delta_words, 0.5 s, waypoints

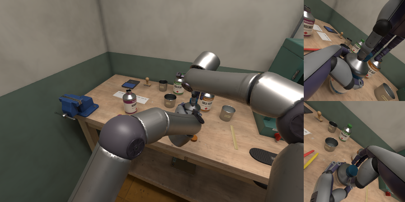R 211 385 543, 0 100 -2, 40 1 92, 47, tips 17 19 137, 25 83 138, 6 83 138, -15 84 134. L 221 461 549, 79 35 50, 54 0 -84, 69, tips 17 -10 136, 27 -95 138, 6 -96 138, -16 -98 134. Camera 580, 0 59 81, 100 0 0

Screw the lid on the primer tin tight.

R up 1 away 3 ccw 44 tipleft 1 close 1t500500500i500499500m500500500r500500500 L up 1 tipaway 0 close 15t501466495i500517499m500513498r500506500
